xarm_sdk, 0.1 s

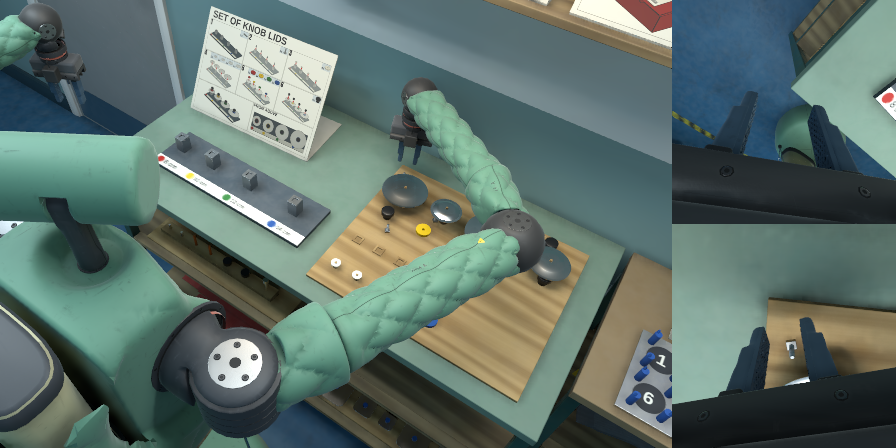R 906 -92 57, 0 0 -100, 34 -94 0, 30. L 450 664 183, 0 0 -100, 48 -88 0, 48. Base. Camera -149 -531 1124, 54 34 -77, 57 -82 4
right.set_servo_cartesian([906.1, -92.0, 57.4, 180.0, 0.1, 19.6])
right.set_gripper_position(232)
left.set_servo_cartesian([449.7, 663.8, 183.5, 180.0, 0.1, 28.6])
left.set_gripper_position(373)
base.move(0.0, 0.0, 0.0)

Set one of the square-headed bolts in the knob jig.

right.set_servo_cartesian([899.0, -95.0, 56.8, 179.9, 0.1, 19.5])
left.set_servo_cartesian([449.7, 663.7, 183.5, 180.0, 0.1, 28.6])
